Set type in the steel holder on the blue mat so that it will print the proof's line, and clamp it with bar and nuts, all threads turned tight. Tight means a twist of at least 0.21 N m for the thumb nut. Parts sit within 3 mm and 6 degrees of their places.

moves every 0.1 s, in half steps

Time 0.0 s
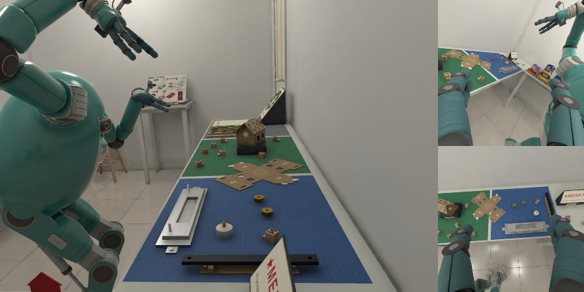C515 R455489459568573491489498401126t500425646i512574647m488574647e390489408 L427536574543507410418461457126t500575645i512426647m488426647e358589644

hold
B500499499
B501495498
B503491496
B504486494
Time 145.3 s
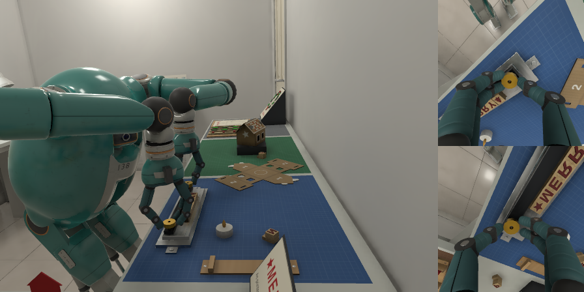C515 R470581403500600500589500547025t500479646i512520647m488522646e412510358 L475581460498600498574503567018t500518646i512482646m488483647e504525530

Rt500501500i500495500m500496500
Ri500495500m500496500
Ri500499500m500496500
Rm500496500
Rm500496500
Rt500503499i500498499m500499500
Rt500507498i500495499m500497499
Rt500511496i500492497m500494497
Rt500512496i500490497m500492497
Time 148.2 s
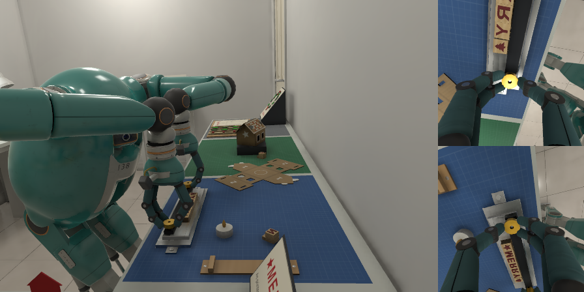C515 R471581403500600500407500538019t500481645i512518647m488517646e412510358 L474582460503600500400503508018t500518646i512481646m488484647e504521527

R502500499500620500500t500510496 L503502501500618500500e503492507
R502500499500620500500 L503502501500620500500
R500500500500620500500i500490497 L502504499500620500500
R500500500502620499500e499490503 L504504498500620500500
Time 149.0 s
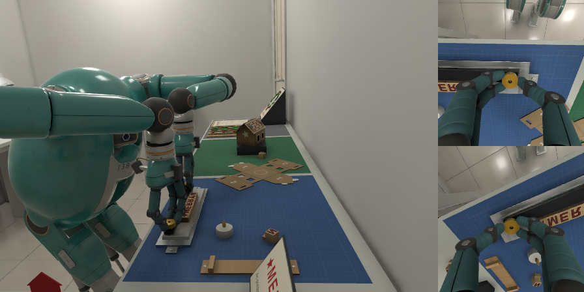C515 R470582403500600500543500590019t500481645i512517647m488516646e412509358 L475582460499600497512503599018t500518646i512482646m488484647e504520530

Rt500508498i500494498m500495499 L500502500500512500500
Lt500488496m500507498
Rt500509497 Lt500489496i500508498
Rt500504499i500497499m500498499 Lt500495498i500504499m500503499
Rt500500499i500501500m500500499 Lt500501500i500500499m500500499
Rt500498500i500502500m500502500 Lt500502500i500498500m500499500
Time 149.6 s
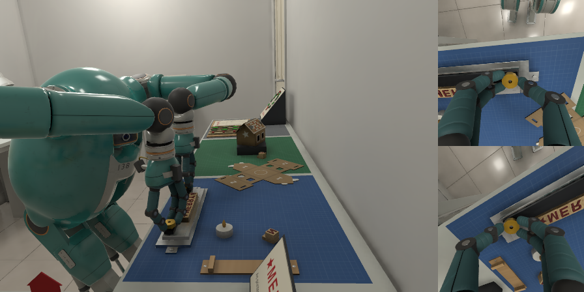C515 R470581403500600500552500586020t500480646i512518647m488516646e412509358 L475582460499600497522503597020t500519646i512481646m488484647e504520530

Rt500497500i500503500m500503500 Lt500503500i500497500m500497500
R500500500t500496500i500504500m500504500 L500502500t500503500i500496500m500496500
Rt500496500i500505500m500506500 Lt500506500i500494500m500493500
Li500497500
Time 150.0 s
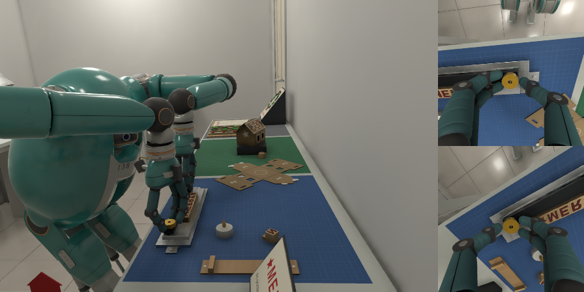C515 R471581403500600500552500586027t500476646i512521647m488520646e412509358 L475582460499600497522503598026t500522646i512478646m488480647e504520530

Lt500502499
Rm500502501
hold
R500498500500470500500 L500496500502470499500
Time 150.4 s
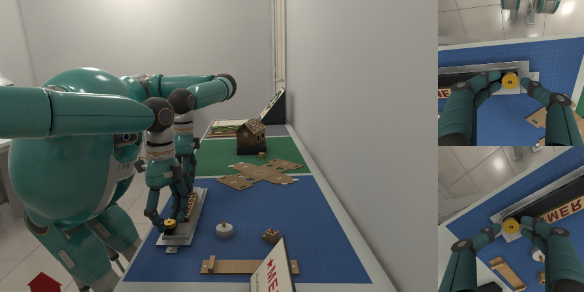C515 R470581403500600500550500587033t500474646i512524647m488524647e412509358 L475582460499600497520503598033t500525645i512475646m488476647e504520530

R500496500500422500500 L497492499504422498500
R500496500500390500500 L495490498504390500500i500500501
R500500500500382500500 L497496499503380501500
R500500500500380500500e503496501 L499500498500380500500e498494496
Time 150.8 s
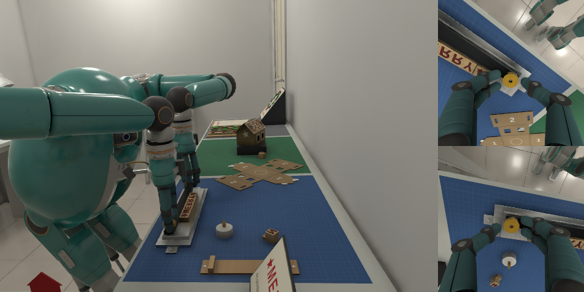C515 R470581403500600500474500596033t500474646i512524647m488524647e412510358 L474581460500600500444500583033t500525645i512475647m488476647e504519528

R500500500500380500500 L499500498500380500500
R501500502499380498500 L500500500500380500500
R501502502499378498500 L500502500500380500500
R501500502500380500500 L500500500500382500500
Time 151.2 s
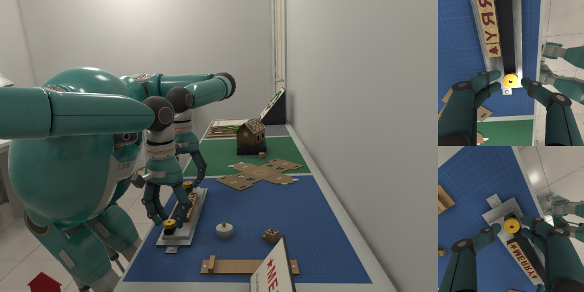C515 R471581403500600500409500540033t500474646i512524647m488524647e412510358 L474581460500600500401500510033t500525645i512475647m488476647e504519528

R500500500498380501500 L499500498497380499500
R498500501499380498500e501496502 L500500500499380498500e500504500
R498500501499380498500 L500500500500380500500
R500498500500380500500 L500500500498380501500e500496500
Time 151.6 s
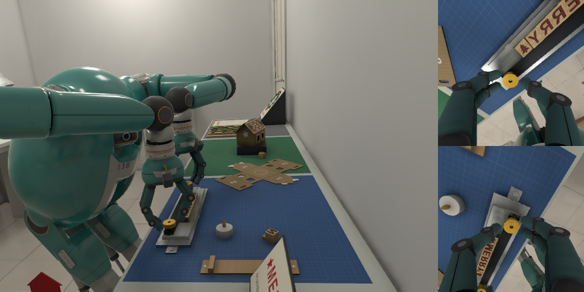C515 R470581403501600500406501465033t500474646i512524647m488524647e412510358 L474581460500600500422500437033t500525645i512475647m488476647e504520528

R500500500500380500500 L502500499498380501500
R500500500500380500500 L502498499500380500500
R498500501500380500500e501498502 L502500499500380500500
R498500501500378500500 L500500500500380500500
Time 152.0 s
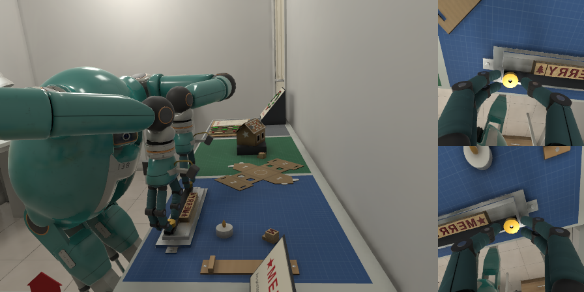C515 R470581403500600500478500402033t500474646i512524647m488524647e412510358 L475580460500600500510500400033t500525645i512475647m488476647e504519528

R500500500499380498500 L500500500500380500500
R500502500499380498500 L500500500500380500500
R499500498500378500500e500496500 L500500500500380500500e502502499
R497500499498380501500 L501500502500380500500
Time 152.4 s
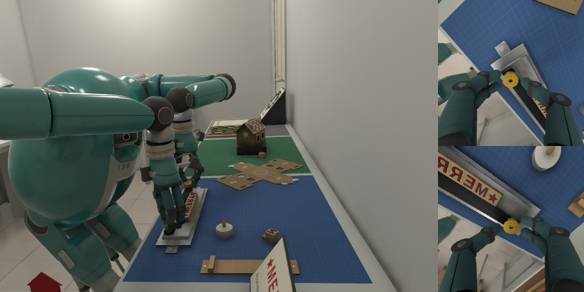C515 R470581403500600500562500422033t500474646i512524647m488524647e412510358 L475581460500600500583500444033t500525645i512475647m488476647e504520528

R500498500500380500500 L501500502499378498500
R500500500500380500500 L501500502499380498500
R499506498500380500500 L500506500498380501500
R499506498500380500500e501498502 L500506500498380501500
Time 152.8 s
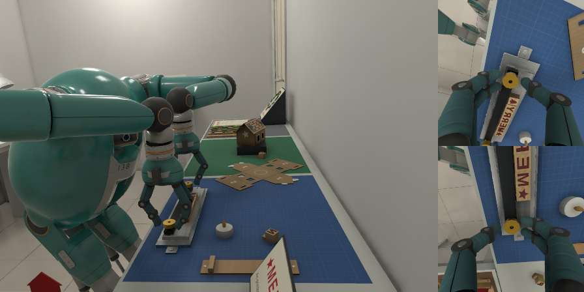C515 R470582403500600500600500498033t500474646i512524647m488524647e412511357 L475581460500600500596500529033t500525645i512475647m488476647e504521528

R502502499500380500500 L500502500500380500500
R502500499499410498500 L498500501500412500500
R500502500500458500500 L498500501500458500500
hold
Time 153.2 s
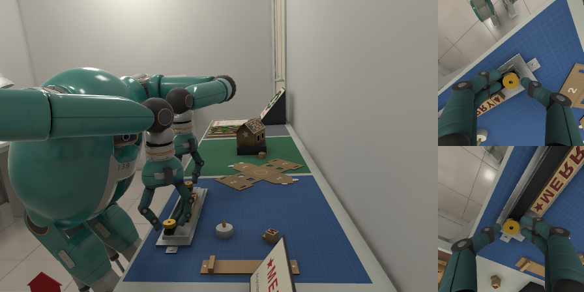C515 R470582403500600500588500548033t500474646i512524647m488524647e412510358 L475581460501600500569500572033t500525645i512475647m488476647e504521528

hold
Rt500502500i500498500m500498500 Li500502500m500501500
Rt500506500i500494500m500494500 Lt500496501i500506500m500505500
hold
Rt500506500i500494500m500494500 Lt500495500i500506500m500505500
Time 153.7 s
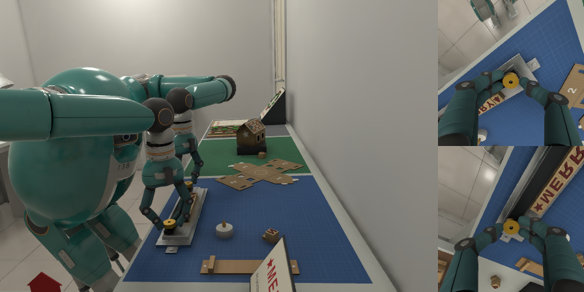C515 R470582403500600500588500548024t500479646i512520647m488520647e412510358 L475581460501600500569500573026t500523646i512480647m488479647e504521528

Rt500506500i500494500m500494500 Lt500494500i500506500m500505500
Rt500500499i500494500m500494500 Lt500499500i500506500m500505500
Rt500503499i500498499m500498499 Li500506500m500505500
Rt500507497i500496498m500496498 Lt500495498i500503498m500502499
Rt500512496i500494497m500494497 Lt500490496i500505497m500505498
Rt500513495i500492497m500492497 L503502501t500486495i500508496m500507497
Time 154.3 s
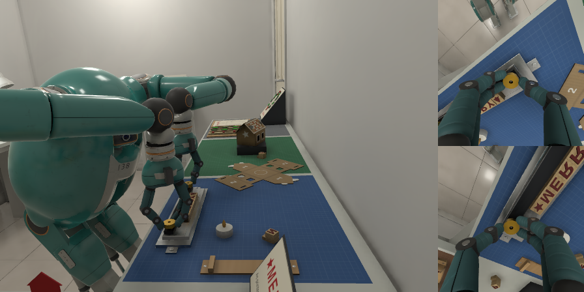C515 R470582403500600500588500548018t500481646i512516647m488516647e412510358 L474581460501600500569500573020t500520646i512484647m488483647e504521528

Ri500492497m500492497
R500498500500530500500t500512496 L500500500500530500500t500488496m500508497
R500500500500578500500 L500498500500578500500t500489496
R501500502500610500500 L500498500500610500500
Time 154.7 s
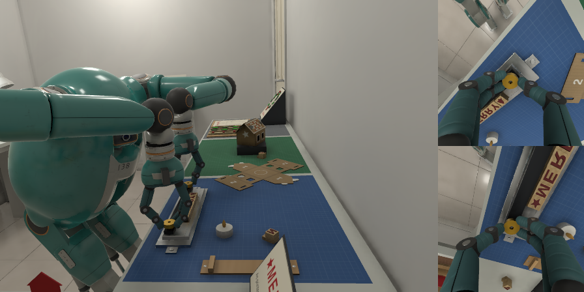C515 R470582403500600500597500523018t500482645i512516647m488516647e412511357 L475581460500600500585500552018t500519645i512484647m488483647e504521528

R501500502500618500500 L499498498500620500500
R501500502500620500500e500496500 L499500498502622499500
R501500502500622500500 L499500498502622499500
R501500502500622500500 L499498498500622500500
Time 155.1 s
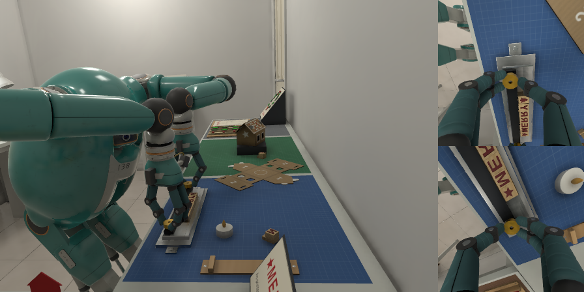C515 R470582403500600500587500450018t500482646i512516647m488516647e412510358 L475581460501600500598499478018t500519645i512484647m488483646e504521528

R503500501500622500500 L499498498501620502500
R503500501500620500500e500494500 L499500498500620500500
R502500499500620500500 L497500499500620500500
R502500499500620500500 L497498499500622500500
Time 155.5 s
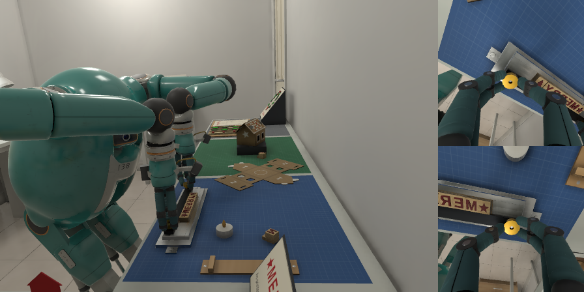C515 R470582403500600500505500400017t500482645i512516647m488516647e413510358 L475581460500600500535500406018t500519645i512484647m488483646e504521528

R502500499500620500500 L497500499502622499500e499490498
R502500499500620500500 L497500499500620500500
R502500499500622500500 L498500501500620500500
R502500499500622500500 L498500501500620500500
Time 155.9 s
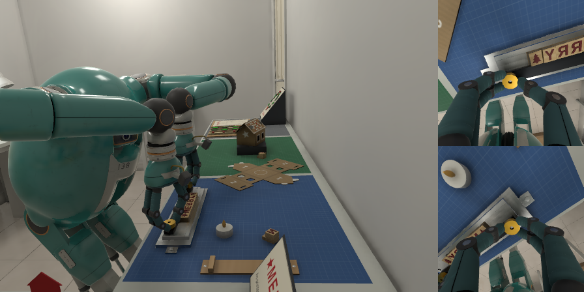C515 R470582403500600500433500425017t500482645i512516647m488516647e413510358 L475581460500600500459500409018t500519645i512484647m488483646e504520528

R502500499500620500500 L498500501502620499500
R500500500500620500500e498494501 L498500501502620499500
R500500500500622500500 L498500501500622500500
R500500500500620500500 L499498503501622502500
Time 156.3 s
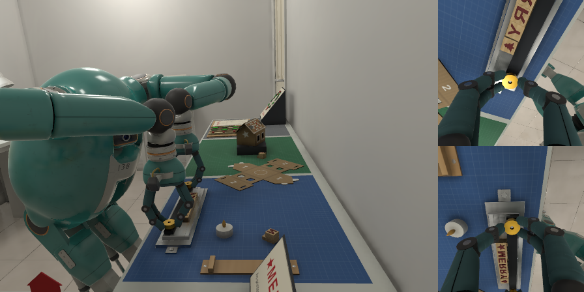C515 R471582403500600500401500516017t500482645i512517647m488517647e413510358 L474582460501600500401501485018t500519645i512484647m488482647e504520528

R500500500500620500500 L499498503501620502500e501492502
R500500500500620500500 L501500502500618500500
R500500500500620500500 L501500502500620500500
R500500500500620500500 L501500502500620500500
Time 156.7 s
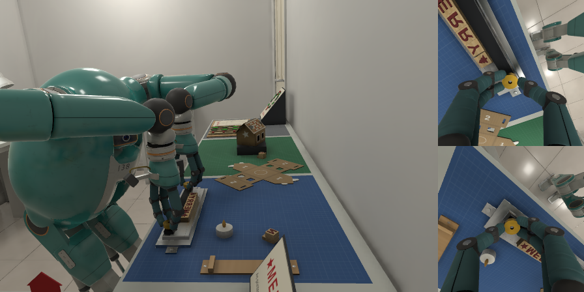C515 R471582403500600500449500586017t500482645i512517647m488517647e412510358 L474582460500600500425500567018t500519645i512484647m488482647e504519528

R500500500502622499500e496492500 L500500500500622500500
R498500501502620499500 L500500500500620500500
R500500500500620500500 L500500500502620499500
R501500502500590500500 L500500500502590499500
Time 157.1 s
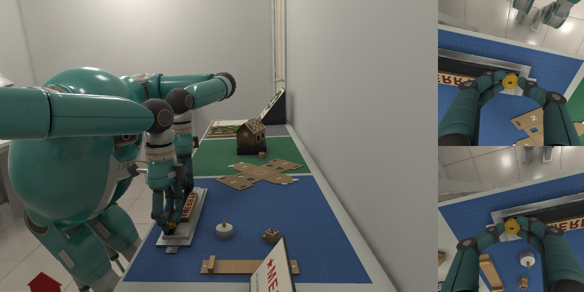C515 R470582403500600500535500594017t500482645i512517647m488516646e412510358 L474582460500600500504500600018t500519645i512484646m488482646e504519528

R501500502500544500500 L500500500500544500500
hold
hold
Rt500510496 Lt500490497
Rt500505498i500496499m500496499 Lt500495499i500504499m500504499
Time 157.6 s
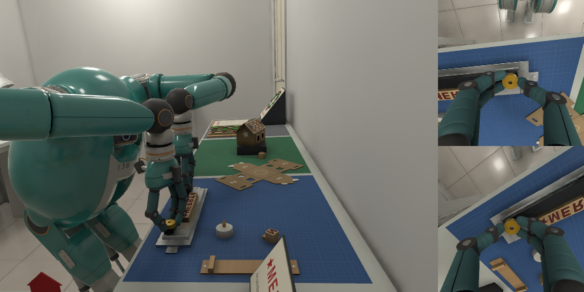C515 R470582403500600500552500585017t500482646i512517646m488516646e412510358 L474582460500600500523500597018t500519645i512484646m488482646e504519528

Rt500499500i500501500m500501500 Lt500500499i500499500m500499500
Rt500499500i500502500m500502500 Lt500501500i500498500m500498500
Rt500498500i500503500m500503500 L500500500t500502500i500497500m500497500
Rt500497500i500504500m500504500 Lt500503500i500496500m500496500
Rt500494500i500506500m500506500 Lt500505500i500494500m500495500
Li500495500
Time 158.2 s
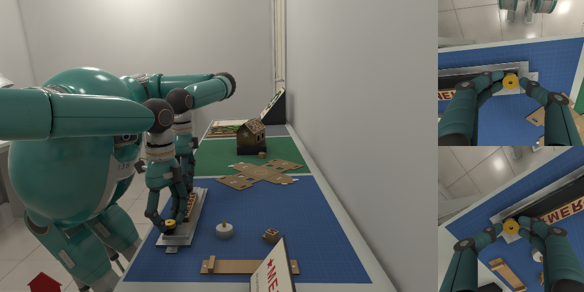C515 R470582403500600500552500585027t500477646i512521647m488521647e412510358 L474582460500600500523500597028t500523646i512479647m488478647e504519528

Rt500498500 Lt500502500
Rm500502500 Li500498500
hold
R500498500500472500500 L500498500500470500500
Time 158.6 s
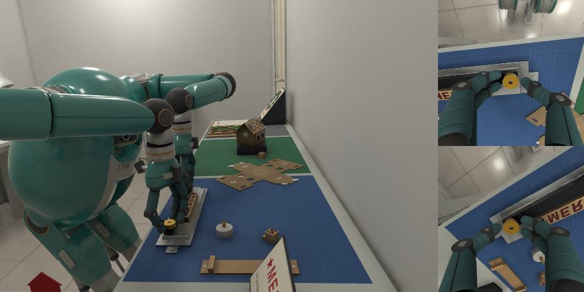C515 R470582403500600500550500587033t500474646i512524647m488524647e412510358 L474582460500600500521500598033t500526646i512476647m488475647e504519528

R500494500500426500500 L500496500500422500500
R500494500500398500500 L500496500500390500500
R500498500500390500500e501494502 L500498500500380500500e500502500
R500500500500388500500 L499500498500380500500e500496500
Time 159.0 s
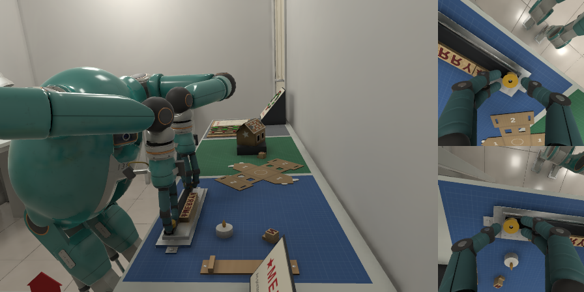C515 R470581403500600500479500598033t500475646i512524647m488525647e412510358 L474581460500600500445500584033t500526646i512476647m488475647e504519528

R502500499500388500500 L499500498500380500500
R501502502500388500500 L500500500500380500500
R501502502499388498500 L500502500498380501500
R501500502499388498500 L500500500497380499500
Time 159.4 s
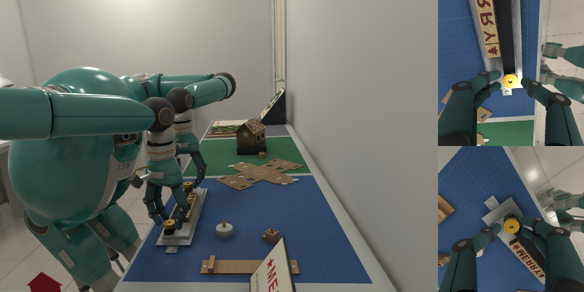C515 R471581403500600500414500551033t500475646i512524647m488525647e412510358 L474581460500600500401500511033t500525646i512476647m488475647e504519528

R500498500498388501500 L500500500499380498500
R498500501498388501500 L501500497500380500500
R498500501500388500500e500494500 L501500497500380500500e501504497
R501500502500388500500 L500500500500380500500e502496499
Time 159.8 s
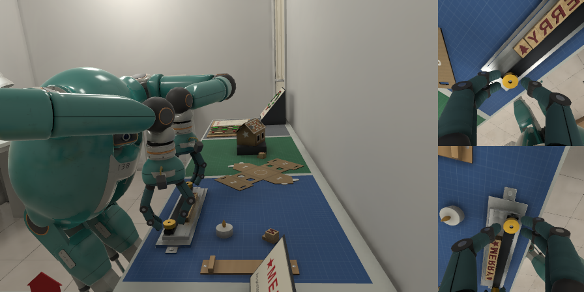C515 R470581403500600500404500471033t500475646i512524647m488525647e412510358 L474581460500600500428500430033t500526646i512476647m488475647e504520528

R501498502500388500500 L500500500500380500500
R498498501500390500500 L502498499498380501500
R497502499500388500500 L502500499498378501500
R500500500500388500500 L501500502500378500500
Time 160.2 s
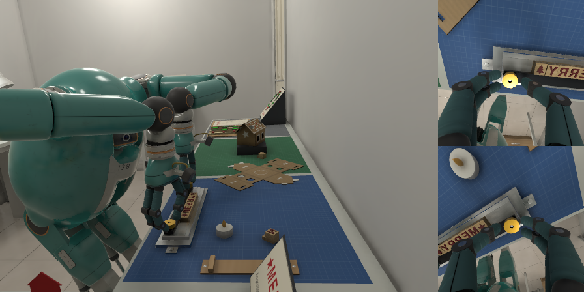C515 R470581404500600500455500411033t500475646i512524647m488525647e412510358 L475581460500600500509500400033t500526646i512476647m488475647e504520528

R500500500500390500500e501496502 L501500502500380500500
R500500500500388500500 L500500500500380500500
R499500498499388498500 L500500500500380500500
R497502499500388500500 L500502500500380500500
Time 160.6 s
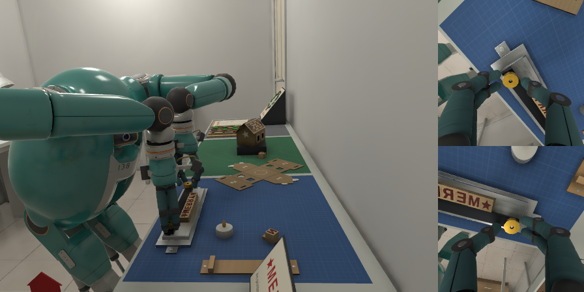C515 R470581403500600500535500406033t500475646i512524647m488525647e412510358 L475581460500600500583500444033t500526646i512476647m488475647e504520528

R497500499500388500500 L500500500500380500500
R500502500500388500500 L501502502500380500500
R500504500500388500500e501498502 L501504502500380500500
R500504500500388500500 L500504500500380500500
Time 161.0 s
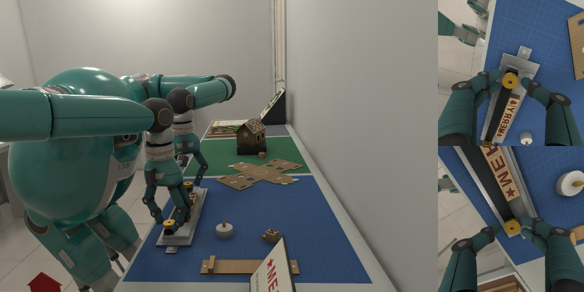C515 R470582403500600500593500462033t500475646i512524647m488525647e412511357 L475581460500600500596500528033t500526646i512476647m488475647e504521528

R501502497500388500500 L498502501500380500500
R499502498500416500500 L498504501500410500500
R500500500500460500500 L500500500499458498500
hold
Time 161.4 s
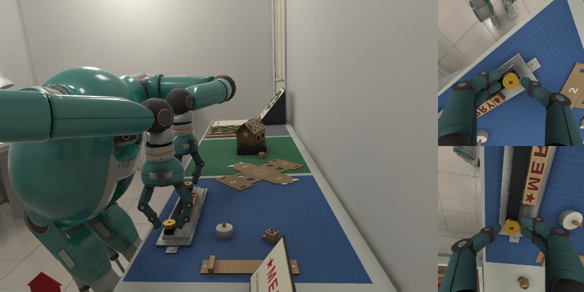C515 R470582403500600500600500510033t500475646i512524647m488525647e412511357 L475582460501600500569499572033t500525646i512476647m488475647e504521528

hold
Rt500502500i500499500m500499500 Lt500499500i500501500m500501500
Rt500506500i500495500m500495500 Lt500495500i500505500m500505500
hold
Rt500506500i500495500m500495500 Lt500495500i500505500m500505500
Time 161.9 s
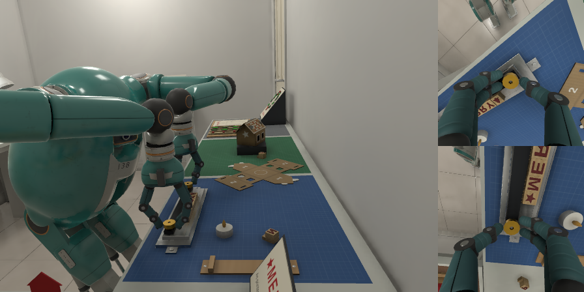C515 R470582403500600500600500510025t500479646i512521647m488521647e412511357 L475582460501600500570499572026t500522646i512479647m488479647e504521528

Rt500506500i500495500m500495500 Lt500495500i500505500m500505500
Rt500501500i500495500m500495500 Lt500495500i500505500m500505500
Rt500500499i500499500m500495500 Lt500500499i500505500m500505500
Rt500506498i500497499m500498499 L500500500t500497499i500502499m500502499
Rt500511496i500495498m500496498 Lt500492497i500504498m500504498
R500500500t500515495i500492497m500493497 Lt500488496i500507497m500507497
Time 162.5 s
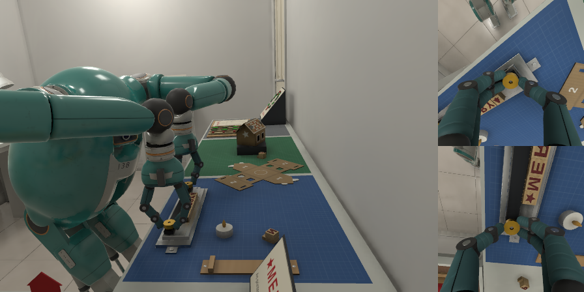C515 R470582403500600500600500510020t500481646i512518647m488517647e412511357 L475582460501600500570499572020t500520646i512483647m488483647e504521528

Rt500513495i500492497m500492497 Lt500488496i500508497m500508497
R502500499500532500500 L500500500501530502500
R503498501500580500500 L499498498501578502500
R503498501500610500500e501494502 L499498498500610500500
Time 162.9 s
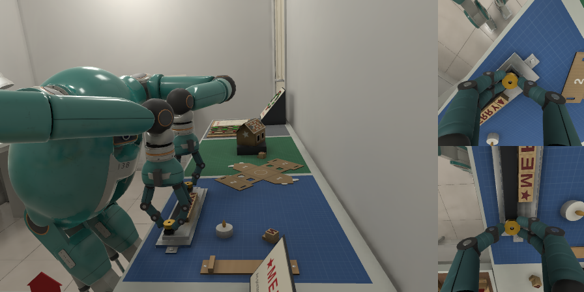C515 R470582403500600500600500493018t500482646i512517646m488517646e412511357 L475582460500600500580500559017t500518645i512484646m488483646e504521528

R503500501499618498500 L499498498500618500500
R502498499499620498500 L499498498500620500500
R502498499500622500500 L499500498500620500500
R502500499500622500500 L499500498500622500500
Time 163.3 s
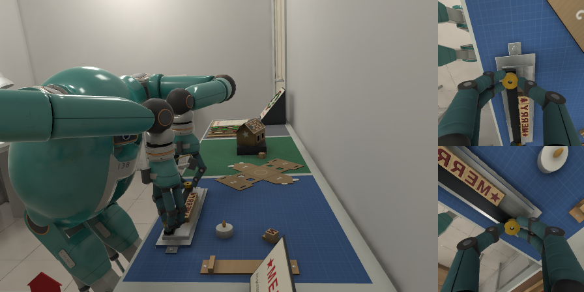C515 R470582404500600500559500419018t500482646i512517646m488517646e412511358 L475582460500600500597500477017t500518645i512484646m488483646e504521528

R502500499500622500500e501496502 L499498498500620500500e502498499
R500500500500622500500 L499498498502622499500
R500498500500620500500 L497498499502620499500e501490497
R500500500502622499500 L497498499500620500500
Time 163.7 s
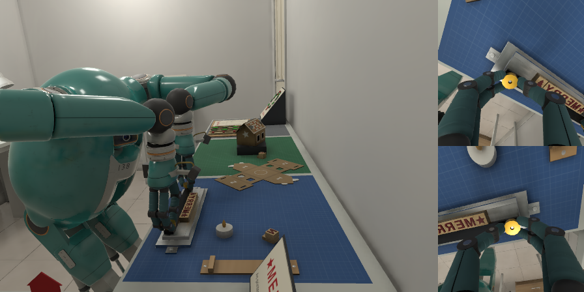C515 R470582404500600500464500407018t500482646i512517646m488517646e413511358 L475582460500600500534500406017t500518645i512483646m488483646e504520528

R500500500502622499500 L498500501500620500500
R500498500500622500500 L498500501500622500500
R500500500501620502500e503496501 L498498501502620499500
R500500500501620502500 L500498500502620499500
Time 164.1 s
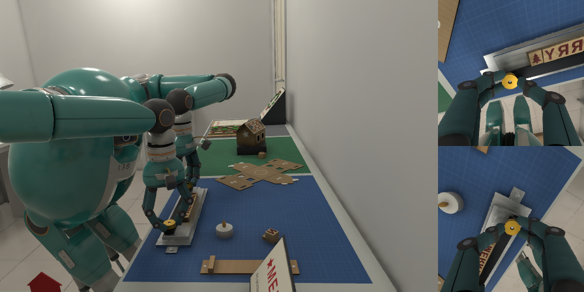C515 R471582403500600500405500470018t500483646i512517646m488517646e413511358 L474582460500600500448500414017t500518645i512483646m488483646e504520528

R498498501500620500500 L500500500500620500500
R498500501500622500500 L500500500500620500500
R498500501500622500500 L500498500500620500500
R498500501502622499500e499492503 L500498500500622500500
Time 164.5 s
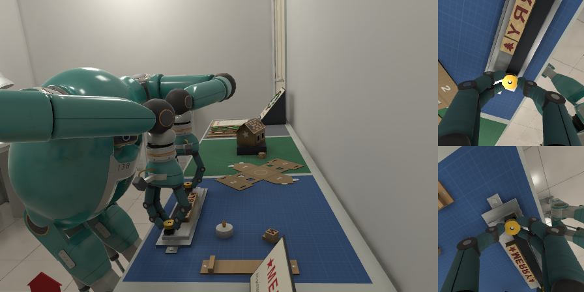C515 R471582403500600499417500555018t500482646i512517646m488517646e412511358 L474582460500600500401500485017t500518645i512483646m488483646e504520528

R499500503502620499500 L500500500500622500500
R499498503500620500500 L500500500500620500500e500492500
R501500502500620500500 L500500500502620499500
R501500502502622499500 L500498500502622499500
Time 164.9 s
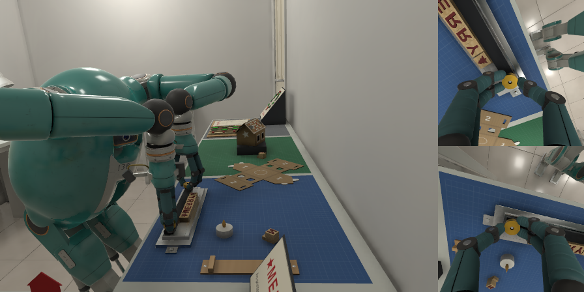C515 R470582403500600499490501600018t500482646i512517646m488517646e412510358 L474582460500600500426500568017t500518645i512484646m488483646e504519528

R501498502502620499500 L502498499500620500500
R501500502500590500500 L502500499501620502500
R501500502500542500500 L502500499500620500500
L499500498500592500500
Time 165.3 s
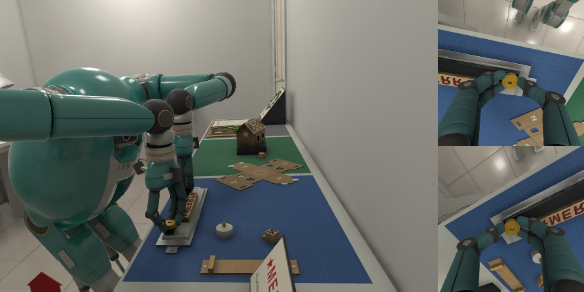C515 R470582403500600499549501587018t500482646i512517646m488517646e412510358 L474582460500600500494500600017t500518645i512484646m488483646e504519528

R503498501 L499500498500544500500
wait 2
Rt500508497i500494498m500495498 Lt500492497i500505498m500506498
Rt500502499i500498499m500498499 Lt500498499i500502499m500502499
Rt500499500i500501500m500501500 Lt500501500i500499500m500499500
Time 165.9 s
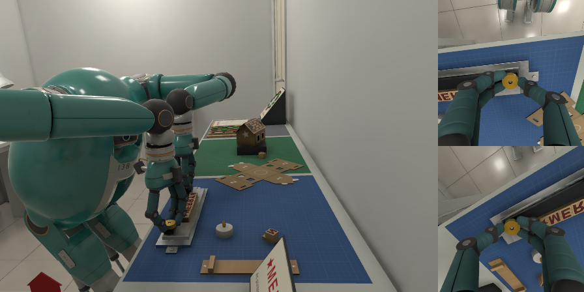C515 R470582403500600500551500586020t500481646i512518646m488517646e412510358 L475582460500600500524500597019t500519646i512483646m488483646e504519528

Rt500498500i500502500m500502500 Lt500502500i500497500m500497500
Rt500497500i500504500m500504500 Lt500503500i500496500m500496500
Rt500496500i500505500m500505500 Lt500504500i500495500m500495500
Rt500495499i500505500m500505500 Lt500505500i500495500m500495500
